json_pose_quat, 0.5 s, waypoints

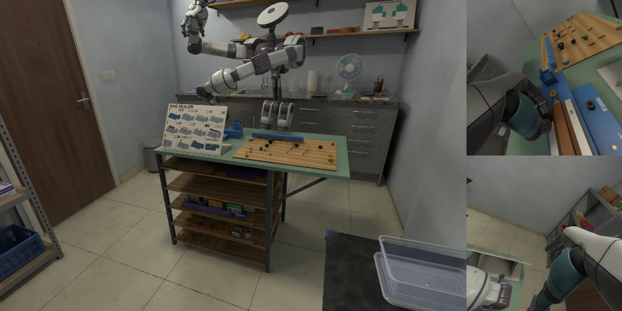R 650 -221 1494, 0 0 -100, 100 0 0, 119, tips 21 -14 152, 30 130 154, 6 130 155. L 605 -81 919, -1 0 -100, 51 -86 0, 12, tips 21 -42 152, 33 -75 154, 9 -74 154. Base. Camera 1834 1043 1395, -70 -58 -41, -63 78 -4
{"right": {"position": [0.650, -0.221, 1.494], "rotation": [0.000, -0.707, -0.708, -0.001], "gripper": 0.119, "thumb": [0.021, -0.014, 0.152], "index": [0.030, 0.130, 0.154], "middle": [0.006, 0.130, 0.155]}, "left": {"position": [0.605, -0.081, 0.919], "rotation": [0.002, -0.965, -0.263, 0.002], "gripper": 0.012, "thumb": [0.021, -0.042, 0.152], "index": [0.033, -0.075, 0.154], "middle": [0.009, -0.074, 0.154]}, "base": [0.000, 0.000, 0.000]}

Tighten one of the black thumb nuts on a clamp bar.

{"left": {"position": [0.607, -0.081, 0.916], "rotation": [-0.007, -0.928, -0.372, -0.003], "index": [0.033, -0.075, 0.155], "middle": [0.009, -0.075, 0.154]}}
